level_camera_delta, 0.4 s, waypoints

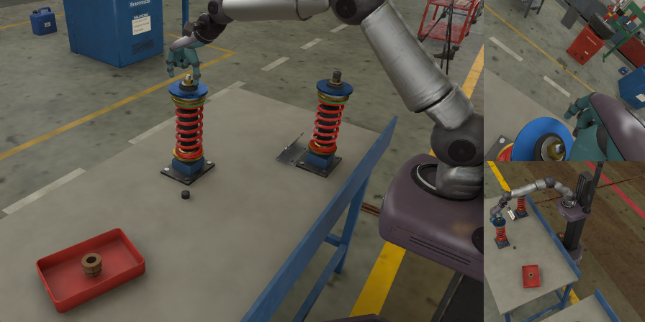R -131 457 1106, 0 100 0, -84 0 55, 47, tips 14 4 124, 15 89 125, 6 43 74, -10 40 66, -22 39 59. Base. Camera 1502, 4 55 84, 100 -7 0

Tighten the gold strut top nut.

R501499499500500500491t501508500i500491500m500500500r500500500l500500500 B500500500
